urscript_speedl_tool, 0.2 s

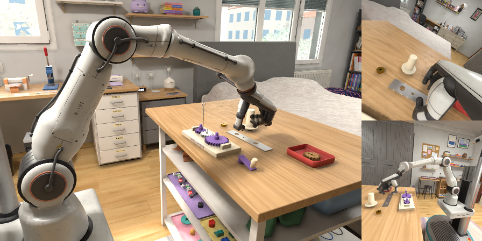R 271 347 930, -9 99 14, 88 1 48, 28, tips 23 32 155, 24 101 156, 9 61 106, -14 57 94, -31 56 85. Base. Camera 393, 0 32 95, 100 0 0

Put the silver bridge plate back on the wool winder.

speedl(in_tool([0.000, 0.000, 0.000, 0.00, -0.02, 0.01]), a=5)
rq_move(204)
set_thumb([0.000, 0.000, 0.000])
set_index([0.000, 0.000, 0.000])
set_middle([0.000, 0.000, 0.000])
set_ring([0.000, 0.000, 0.000])
set_little([0.000, 0.000, 0.000])
set_base([0.000, 0.000, 0.00])
